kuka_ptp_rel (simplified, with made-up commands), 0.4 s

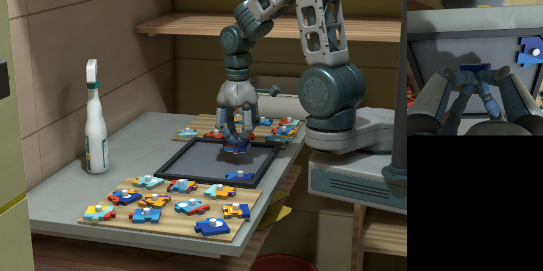R joints -71 85 6 129 0 45 -73, 398 86 75, 1 -1 -100, 52 85 0, 9, tips 0 -14 157, 14 0 157, 0 14 157, -14 0 157. Torso joints 551. Base. Camera -466 1528 614, 53 -79 -30, -83 -55 -2

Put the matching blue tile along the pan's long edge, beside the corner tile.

PTP_REL {A1 -6.63, A2 0.26, A3 -4.78, A4 8.18, A5 -0.15, A6 -3.17, A7 5.61}
GRIP(0.0)
